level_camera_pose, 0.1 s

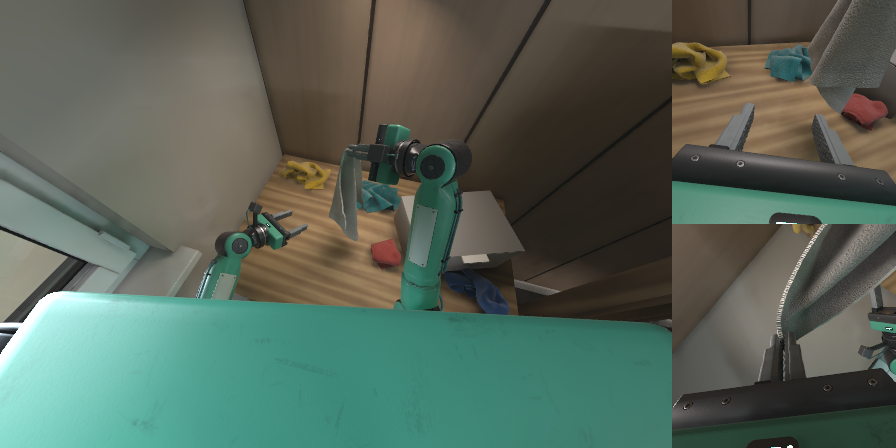R 43 354 420, -68 40 61, -16 74 -66, 4. L -129 606 391, 65 42 63, 71 -2 -71, 67. Base. Head 3 58. Camera 1591, 0 85 53, 100 0 0
R511588355432540561484574434004 L468652348565542563571498429067 B500500500 E500500

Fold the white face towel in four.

R511583359431539561483573434006 L468651348566538564570499429067 E499500
